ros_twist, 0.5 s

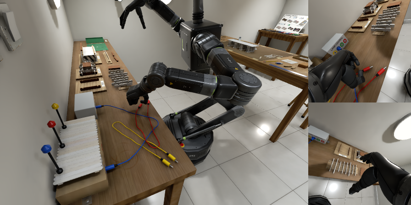R 431 70 322, 0 0 -100, 100 0 0, 96, tips 15 -12 123, 21 106 124, 4 106 125, -13 107 122, -28 104 102. L 412 395 34, -9 -21 -97, -93 36 1, 8, tips 17 -31 106, 18 -64 108, 7 -44 74, -10 -40 66, -22 -39 59. Base. Camera 395 989 450, -8 -82 -57, -100 8 2

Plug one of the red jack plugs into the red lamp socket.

right_twist: {linear: {x: 0.000, y: 0.000, z: 0.000}, angular: {x: 0.00, y: 0.00, z: 0.00}}
right_gripper: {position: 0.096}
right_thumb: {thumb_x: 0.000, thumb_y: 0.000, thumb_z: 0.000}
right_index: {index_x: 0.000, index_y: 0.000, index_z: 0.000}
right_middle: {middle_x: 0.000, middle_y: 0.000, middle_z: 0.000}
right_ring: {ring_x: 0.000, ring_y: 0.000, ring_z: 0.000}
right_little: {little_x: 0.000, little_y: 0.000, little_z: 0.000}
left_twist: {linear: {x: -0.005, y: -0.015, z: -0.067}, angular: {x: 0.00, y: -0.01, z: -0.07}}
left_gripper: {position: 0.008}
left_thumb: {thumb_x: 0.000, thumb_y: 0.000, thumb_z: 0.000}
left_index: {index_x: 0.000, index_y: 0.000, index_z: 0.000}
left_middle: {middle_x: 0.000, middle_y: 0.000, middle_z: 0.000}
left_ring: {ring_x: 0.000, ring_y: 0.000, ring_z: 0.000}
left_little: {little_x: 0.000, little_y: 0.000, little_z: 0.000}
cmd_vel: {linear: {x: 0.000, y: 0.000}, angular: {z: 0.000}}
